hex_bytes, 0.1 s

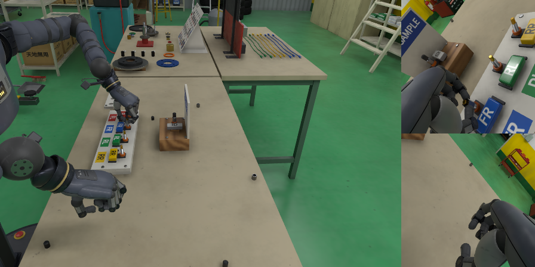R -196 497 473, 6 100 2, 87 -6 48, 15, tips 17 26 106, 17 68 108, 7 44 74, -10 40 66, -21 39 59. L -254 573 989, 5 100 -2, -89 5 45, 3, tips 18 -33 106, 18 -58 108, 7 -45 63, -11 -42 56, -22 -42 51. Base. Camera 621, 2 52 85, 100 -3 0

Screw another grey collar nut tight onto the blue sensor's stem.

800800800800800800D9C8008008008008008008008008008008008008008008007FF7FD820800800800FFF800800800800800800800800800800800800800800800800800800
